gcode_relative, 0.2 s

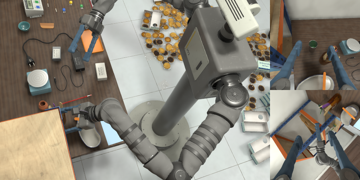R 596 -88 323, 50 78 -38, -61 1 -79, 80. L 708 172 230, 78 -15 -60, -19 -98 0, 80. Camera 648 573 1330, -23 -41 -89, -97 20 16

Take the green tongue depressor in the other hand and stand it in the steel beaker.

M2
